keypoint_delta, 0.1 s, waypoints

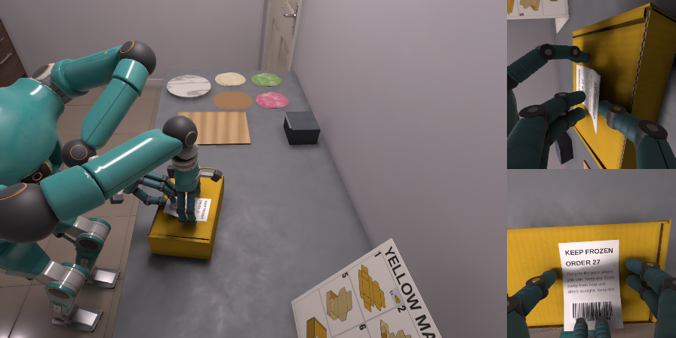R -111 639 513, 6 100 -2, -7 -1 -100, 87, tips 0 -53 145, 12 50 147, -12 52 147. L -174 627 520, 84 55 -5, -55 84 5, 14, tips 0 16 145, 12 -15 147, -12 -15 147. Base. Camera 1537, 5 69 72, 100 -8 0

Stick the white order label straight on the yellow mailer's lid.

R498511500500501504500501495t500500500i500500500m500499500 L499500500499503500504496501t500501500i500500500m500500500 B500500500
